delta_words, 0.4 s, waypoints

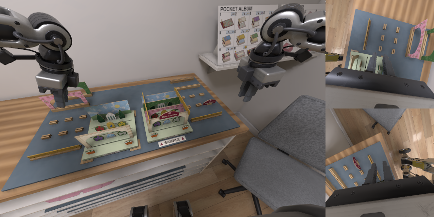R 295 248 304, 16 99 1, 9 0 -100, 18. L -340 247 274, -41 91 -11, -26 0 96, 18. Base. Head -6 46. Camera 1299, 0 72 70, 100 0 0

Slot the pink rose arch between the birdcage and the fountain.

R right 0 L left 106 down 12 away 118 B500500500
